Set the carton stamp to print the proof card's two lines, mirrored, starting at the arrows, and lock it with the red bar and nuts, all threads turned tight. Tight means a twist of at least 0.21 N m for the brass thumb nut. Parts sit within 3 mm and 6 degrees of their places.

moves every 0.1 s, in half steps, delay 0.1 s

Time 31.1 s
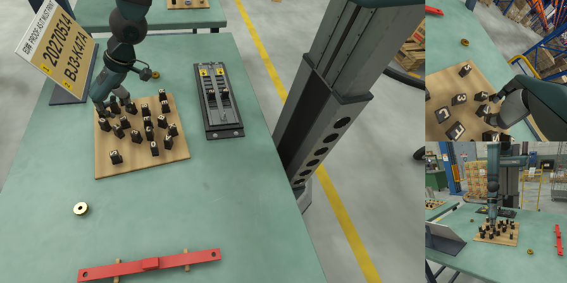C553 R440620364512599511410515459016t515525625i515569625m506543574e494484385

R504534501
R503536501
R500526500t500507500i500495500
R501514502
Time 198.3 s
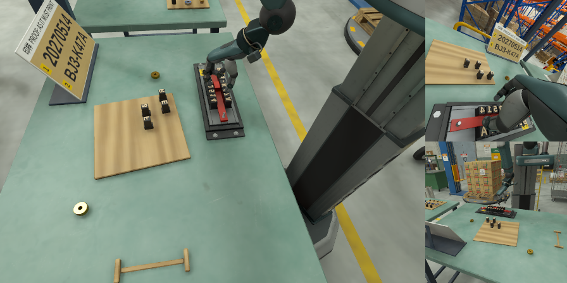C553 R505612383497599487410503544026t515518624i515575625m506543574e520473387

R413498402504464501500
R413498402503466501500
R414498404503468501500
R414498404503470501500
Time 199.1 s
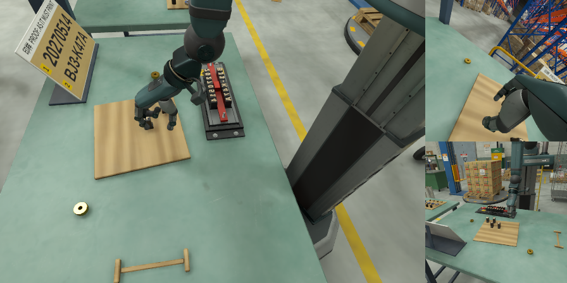C553 R467612343502600494400501497026t515518624i515575625m506543574e516473355

R416498405503478501500
R416500405503480503500
R417500407503482503500
R420498410503482503500
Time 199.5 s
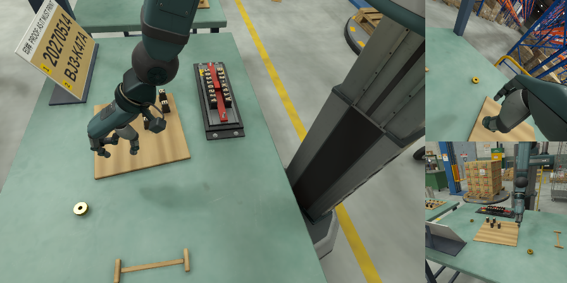C553 R449612323502600497402501482026t515518624i515575625m506543574e516480344

R424498416503484503500
R435500429503488501500
R450502445503490501500
R467504463501494502500
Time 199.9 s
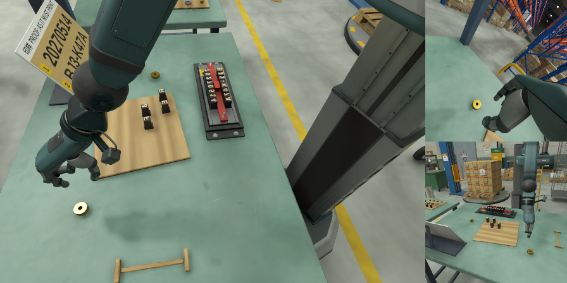C553 R433612306501600500404501471026t515518624i515575625m506543574e516492337

R477504476499496503500
R485508486
R491514490501498502500
R496518495
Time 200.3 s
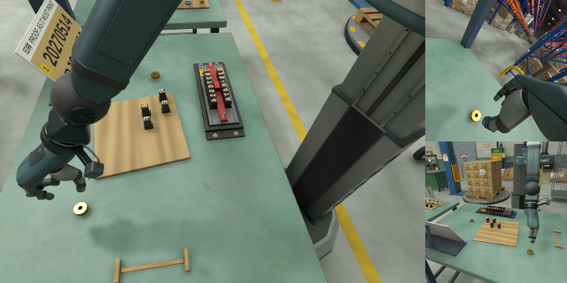C553 R429613301501600500405501468026t515518624i515575625m506543574e516500335

R499522498
R500522500
R500522500
R500522500
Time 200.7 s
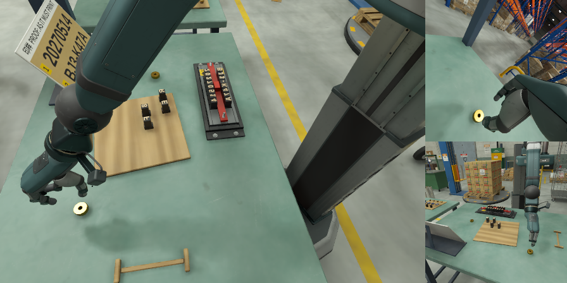C553 R429618301500600500405500467026t515518624i515575625m506543574e516505335

R500522500
R501522502
R501522502
R500522500
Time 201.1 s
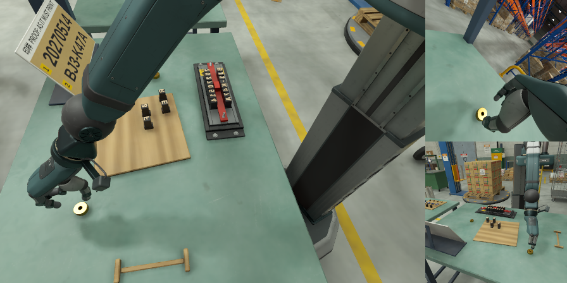C553 R429623301500600500405500468026t515518624i515575625m506543574e516510335

R500522500
R500520500
R500518500
hold
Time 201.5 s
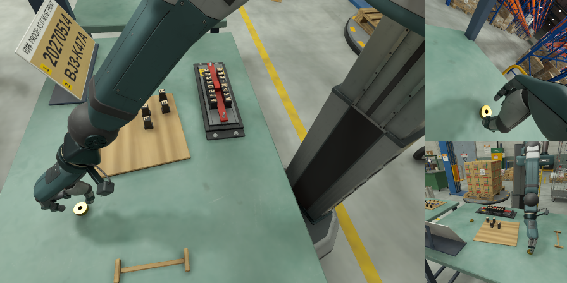C553 R429627301500600500405500468026t515518624i515575625m506543574e517516335

hold
R500500500
hold
R500502500
R499516503
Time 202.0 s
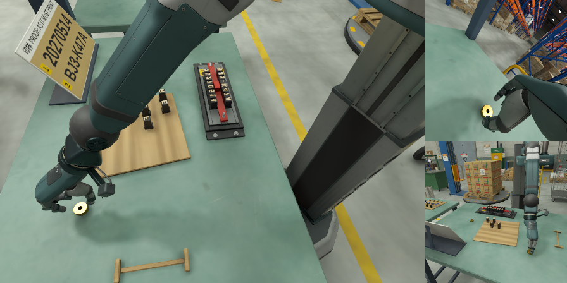C553 R429628301500600500405500468026t515518624i515575625m506543574e517518335

R497532503
R499536503
R501528502t500504500i500495500
R500516500
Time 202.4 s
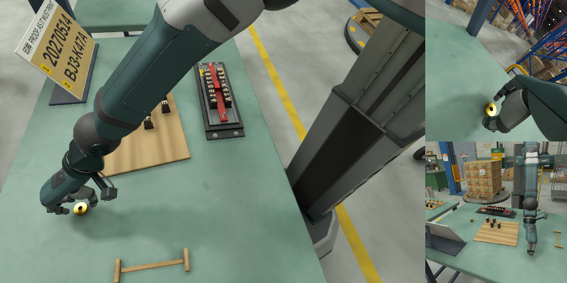C553 R428634301500600500405500468026t515518624i515575625m506543574e519526336

Rt500504500i500495500
R500502500t500503500i500495500
Rt500503500i500495500
Rt500503500i500495500
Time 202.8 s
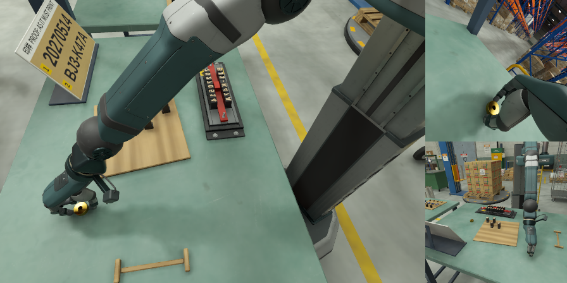C553 R428635301500600500405500468019t515523624i515571625m506543574e520529337

Rt500503500i500494500
Rt499503500i500494500
Rt499504501i500494500
Rt500501500i501496499
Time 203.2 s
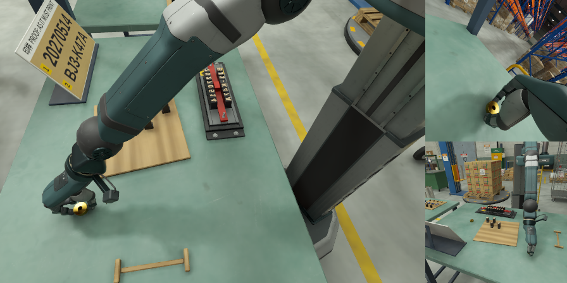C553 R428635301500600500405500468015t515525624i515567626m506543574e520529337

Rt501506499i501492498m500500498
R503500501t502509497i502489496m500500497
R503478501t501510497m500500497
R500450500t501512497i502488497m500500497
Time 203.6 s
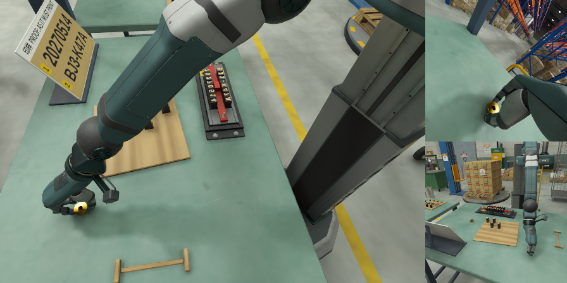C553 R428635301500600500405500468014t515525624i515565626m506543573e520529337

R498414501500502500500m500500497
R506396506i501489498m500500497
R536410532500504500500i501489497m500500497
R570444559499506498500
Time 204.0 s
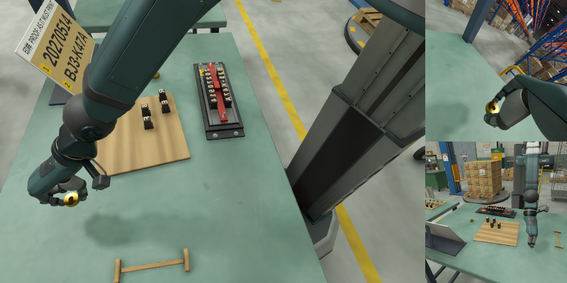C553 R429619302499600500405499468013t516526624i516565626m506543569e516507335

R589472574501508497500m500500497
R596490580501508497500
R596500582502510499500m500500497
R598502581500510500500
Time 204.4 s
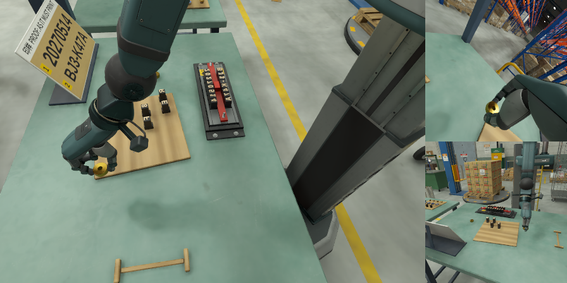C553 R446611316500600499404499473013t516526624i515565626m506543566e516483340

R597502584501512497500
R597502584501512497500m500501498
R594502583501514497500
R595502585502514499500
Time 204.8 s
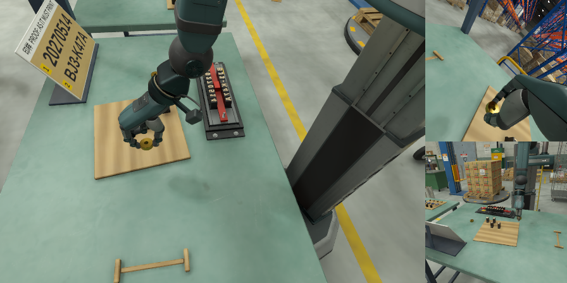C553 R467612334499600499402499482013t516526624i515565626m506544564e517474347

R597500584500516500500
R597500584499518498500
R595500585501520497500
R592502581502520499500
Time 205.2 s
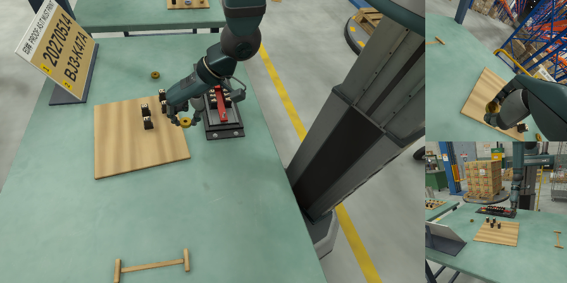C553 R489612351500600499400500494014t516526624i515565626m506544563e517471357

R581502572500520500500
R569502562500520500500
R550504545501514497500
R533504531501510497500
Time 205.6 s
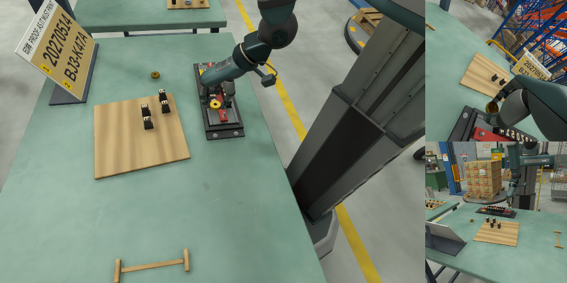C553 R506612366499600499400499509014t516526624i515565626m506544563e516473369

R522506522500508500500
R516510516
R509516510502502499500
R503520503
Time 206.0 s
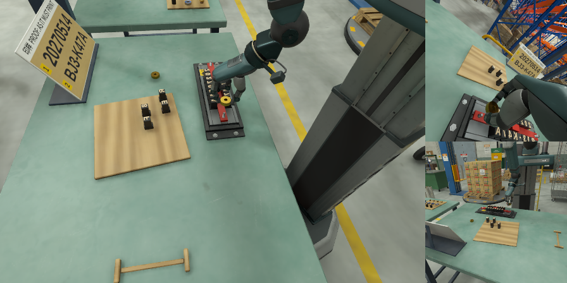C553 R512613371500600500401500515014t516526624i515565626m506544563e516476375

R500522500
R498522501
R500520500
R500516500
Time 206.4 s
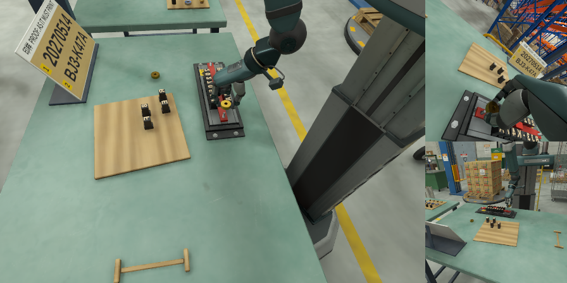C553 R512617372500600500401500515014t516526624i515565626m506544563e515481375

R500510500
hold
hold
hold
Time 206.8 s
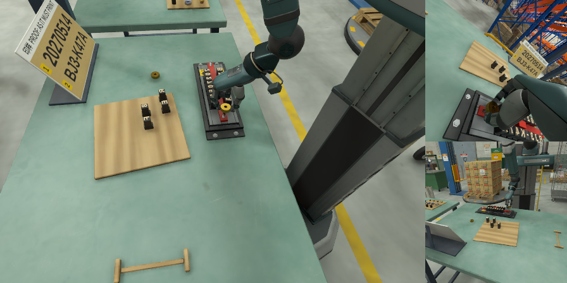C553 R512620372500600500401500515014t516526624i515565626m506544563e514484375

hold
R497502499
R497506499
R497508499500500500500
R497508499
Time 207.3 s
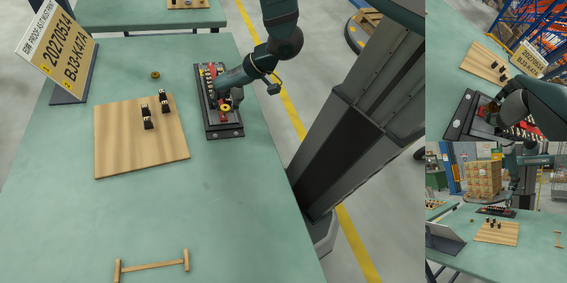C553 R512621372500600500401500515014t516526624i515565626m506544563e514484375

R499510498
R500510500
R500510500
R500510500
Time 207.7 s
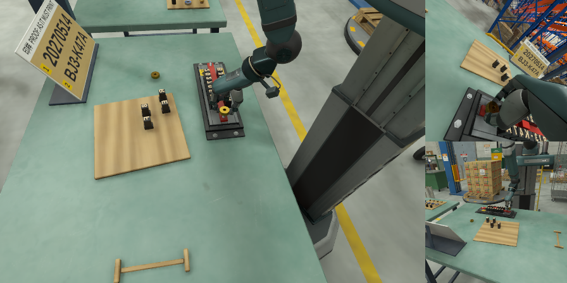C553 R512624372500600500401500515014t516526624i515565626m506544563e514487375

R500510500
R500510500
R500506500
R500502500
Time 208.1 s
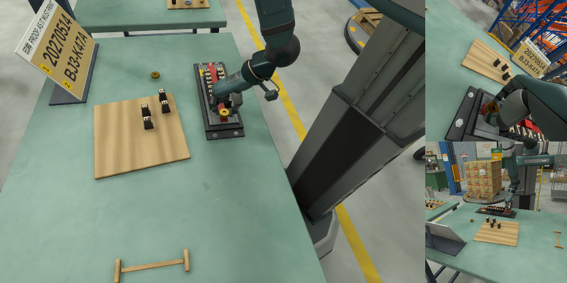C553 R512626372500600500401500515014t516526624i515564626m506544563e513489375

hold
hold
hold
R500502500
R500504500
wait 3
R500502500t501507498i501493498
R500500500t500502500i500498500
Rt500498500i500502500
Rt500497500i500504500
R502498499t500495500i500505500
hold
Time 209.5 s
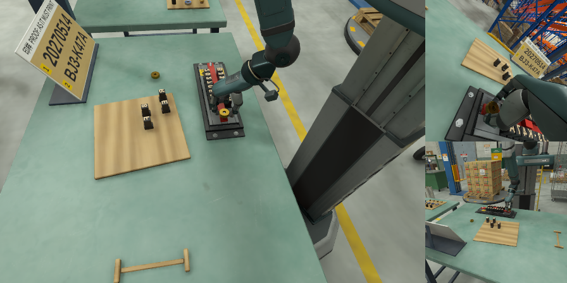C553 R512626372500600500401500515017t516523624i515567626m506544563e513489375

R502498499t500499500i500504500m500499504
R501498497m500498507
R498500482500494500500m500498507
R493500466500488500500t499501500m500500506
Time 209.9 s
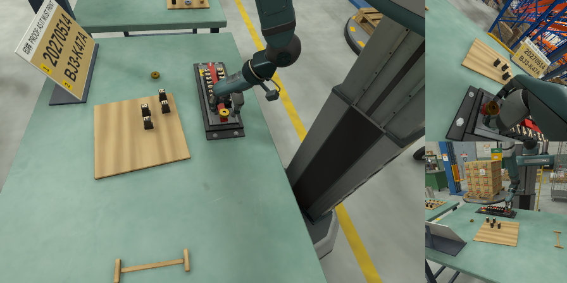C553 R512625371500600500401500515022t516521624i515572626m506543566e513489375

R484500470500490500500m500501505
R480500485
R508500504500502500500i500499500
R537500517500508500500
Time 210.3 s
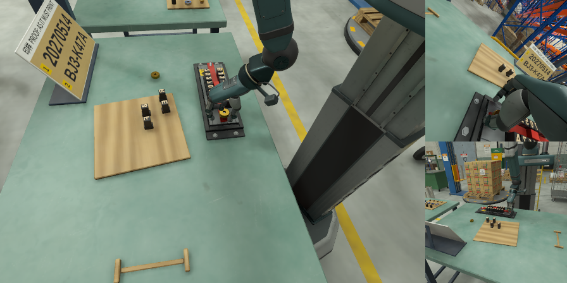C553 R509625366500600500400500509021t515522624i515573626m506543573e513488370

R545500534500514500500m500500501
R536500545500518500500
R517502545500516500500
R497502537500510500500i500489499
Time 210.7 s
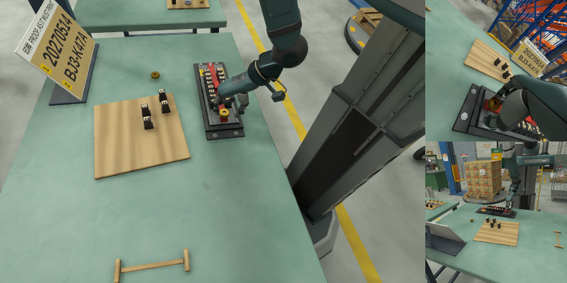C553 R516625372499600500402500518025t515522624i515581626m506543574e513491377

R473500513500502500500i500491498
R454500488500494500500i500498499
R453500467501486497500i500501500
R462498456502482499500
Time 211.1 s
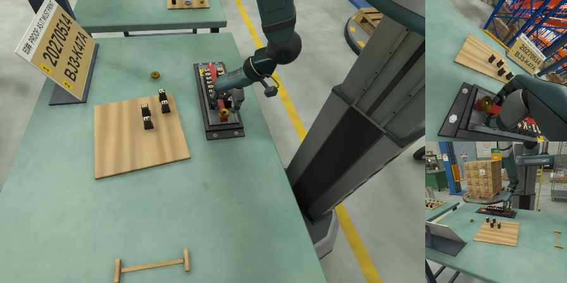C553 R512626375499600500402500520020t515522624i515569625m506543574e514489379

R484498457501486502500t504504500
R505500465498490501500t506510499
R530502488500498500500t504511499
R546500512500506500500t501504500
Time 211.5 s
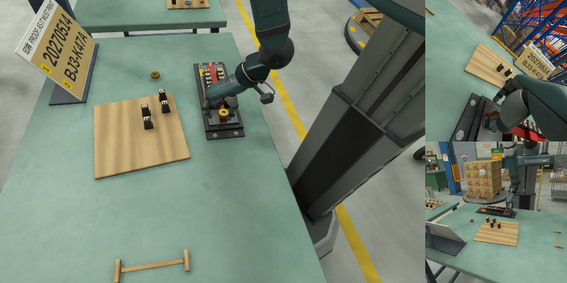C553 R508625367500600500400500509023t515520624i515571625m506543574e513488370

R547500533500514500500t499500500
R536500545500518500500
R518502542499516498500
R497502535499512498500i500489499
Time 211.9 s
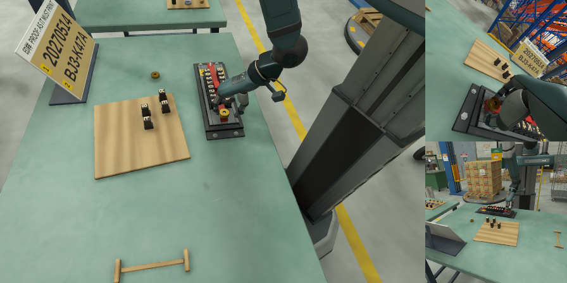C553 R516625372499600500402499517024t515523624i515581626m506543574e513491377

R471500514500502500500i500491499
R455500490502492499500i500498500
R453500467500486500500i500501500
R464498455500484500500
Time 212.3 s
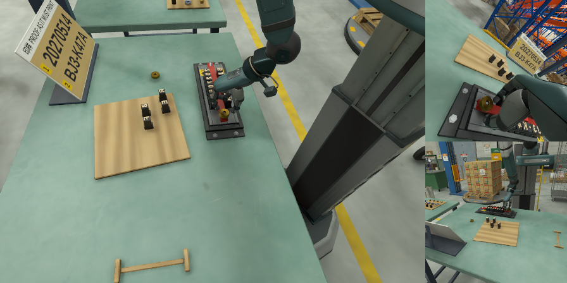C553 R511626375500600500402500519019t515522624i515570625m506543574e514489379

R484498457501486502500t504503500
R504500467501490502500t506510500
R530502488500498500500t504511499
R545500510500506500500t502504500
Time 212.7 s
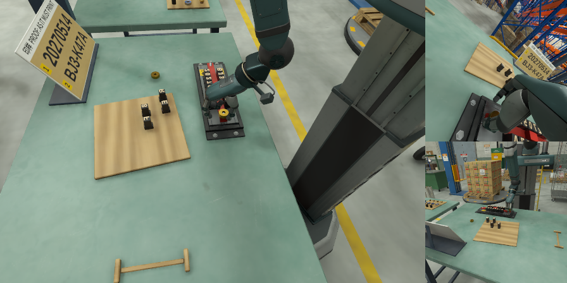C553 R508626367500600500400500509023t515519624i515572625m506543574e513488371

R546498531498514501500t499500500
R536500545500518500500t499498500
R519502544499516498500
R497502537499510498500i500490499
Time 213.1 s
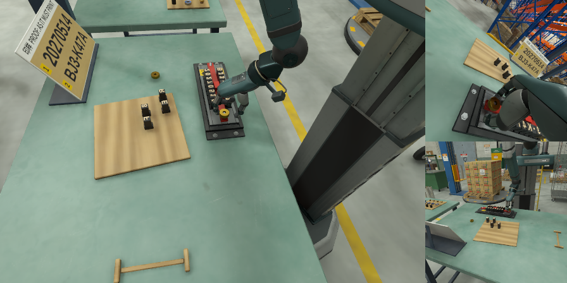C553 R516625372499600500402499517024t515523624i515580626m506543574e513491377

R471500514500502500500i500491499
R455500490500494500500i500498500
R453500467500486500500
R464500455500482500500
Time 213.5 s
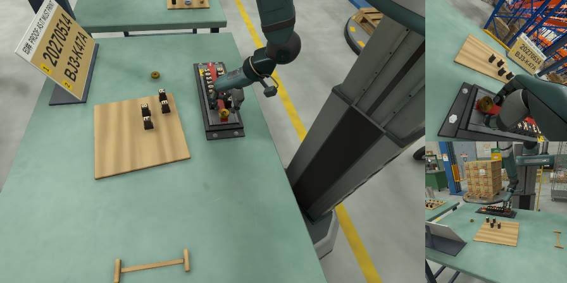C553 R511626375500600499402500520020t515522624i515570625m506543574e514489379

R484498457501486502500i500501500
R501500464501490502500t506510500
R506502479500494500500t504511500
R504500492t501504500
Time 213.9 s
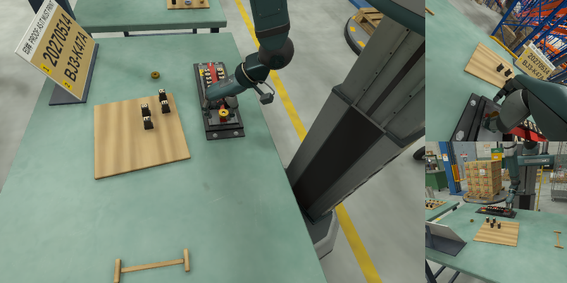C553 R508626367500600500400500509023t515519624i515572625m506543574e513488370

Rt499500500
hold
hold
R500500500
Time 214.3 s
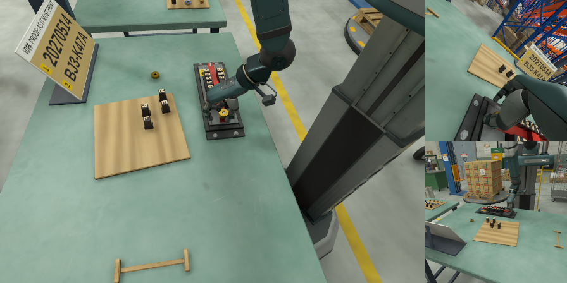C553 R508626366500600500400500508020t516523624i515572625m506543574e513488369

R512500504500502500500
R536500513500506500500
R547500527500510500500
R543500541500516500500
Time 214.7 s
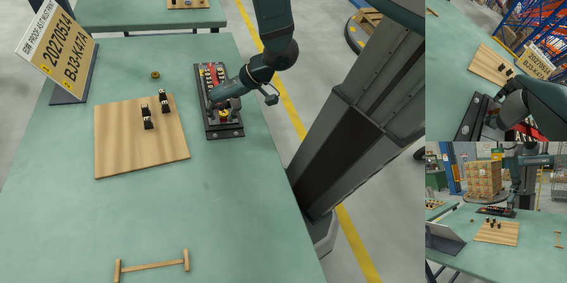C553 R512626367500600500401500510020t515522624i515572625m506543574e513489371

R526502546500518500500
R508502544499514498500i500491499
R485500526i500489499
R460498500500496500500i500495500
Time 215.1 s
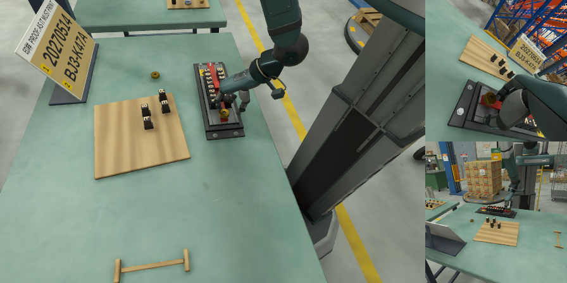C553 R517626376500600499402500521022t515522624i515574625m506543574e514491380

R453500478500490500500i500499500
R455500460500484500500i500501500
R472500454500484500500i500502500
R493500458501488502500t505507500
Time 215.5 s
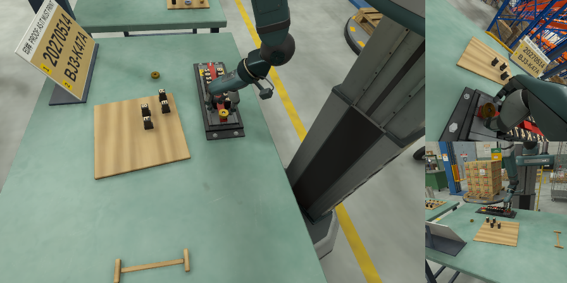C553 R509626372501600500401501515026t511516625i515571625m506543574e513488375

R515500476t505511499
R540500500500502500500
R550500524500510500500t500501500
R545500540500516500500
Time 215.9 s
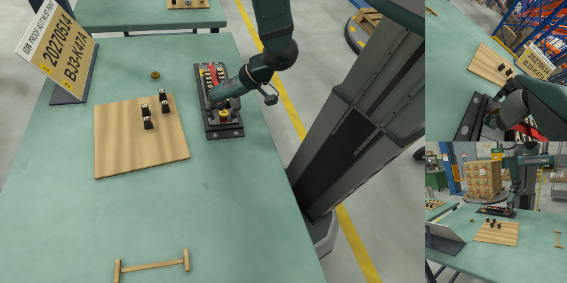C553 R512626367500600500401500510019t516523624i515572625m506543574e513489371

R525502544500516500500
R507502542499514498500i499491499
R485500526i500489499
R461498502500498500500i500495500
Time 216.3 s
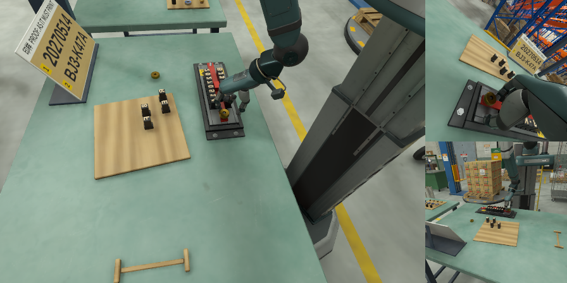C553 R517626375500600500402500521022t515522624i515575625m506543574e514491380

R453500478500490500500i500499500
R455500460500484500500i500501500
R472500454500484500500t501501500
R493500458501486502500t505507499
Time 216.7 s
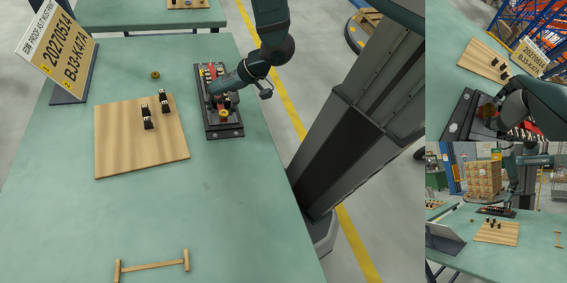C553 R509626372501600500401501515026t511515625i515571625m506543574e513488375

R517500475t505511499
R540500500500502500500
R548500524500510500500t500501500
R545500540500516500500
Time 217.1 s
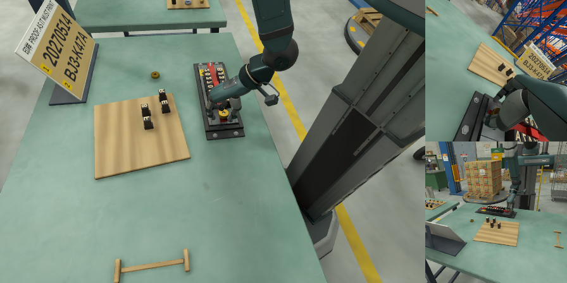C553 R512626367500600500401500510019t516523624i515571625m506543574e513490371

R527502544500518500500i500499500
R507502542499514498500i500491499
R483500526i501489499
R461500502500498500500i500495500
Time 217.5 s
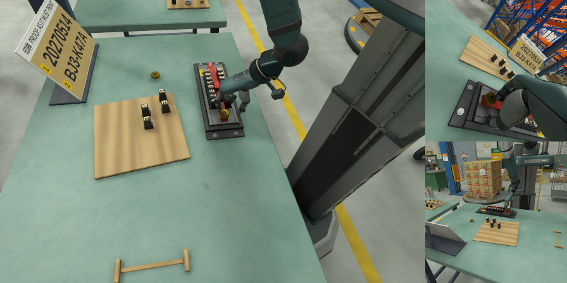C553 R517626375500600500402500521022t516522624i515575625m506543574e514491380

R453500478500490500500i500500501
R457500459500484500500
R474498454500484500500t501501500i500501500
R493498460501488502500t505507500
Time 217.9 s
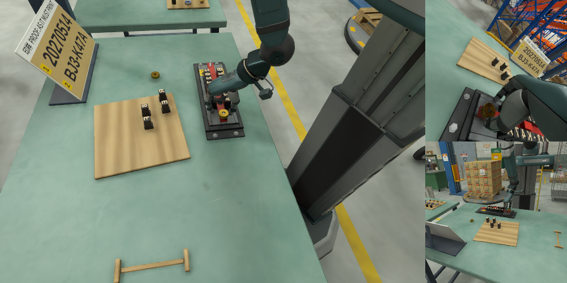C553 R509626373500600500401500517024t512518624i515571626m506543574e513488375

R515500476t505511500
R540502500500502500500
R549500522500510500500t500502500
R545500540500516500500t499499500
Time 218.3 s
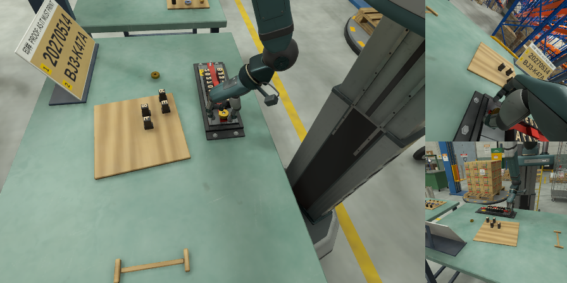C553 R510626367500600500400500510020t516522625i515571625m506543574e513490371

R526502546500516500500
R507502542499514498500i499491499
R485500526i500489499
R461498502500498500500i500495500
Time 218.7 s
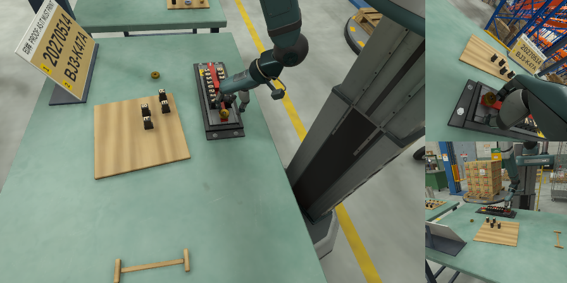C553 R517626375500600500402500521021t516522625i515574626m506543574e514492380

R451500478500490500500i500499500
R455500460500484500500i500501500
R474500454500484500500i500502500
R495500458501486502500i500501500
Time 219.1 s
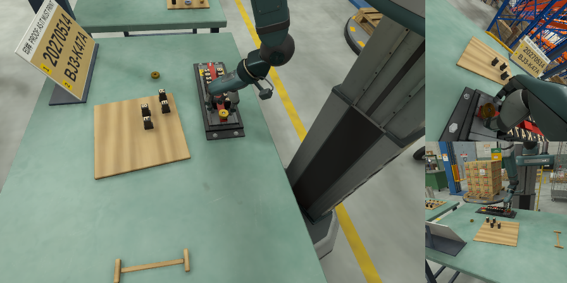C553 R509626372501600500401501515026t511515625i515571625m506543574e513488375

R503500472501492502500t505511499
R504500488500496500500t502506499
Rt500501500
Rt499499500
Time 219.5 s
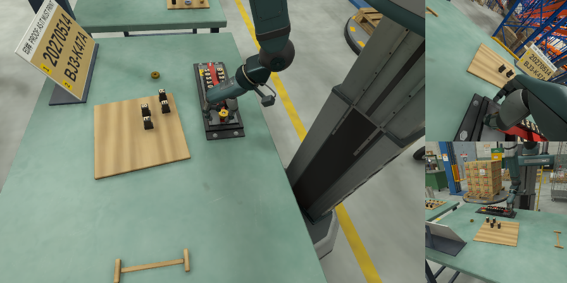C553 R508626366500600500400500508019t516523624i515572625m506543574e513489370

hold
hold
R524500509500504500500
R546500519500508500500
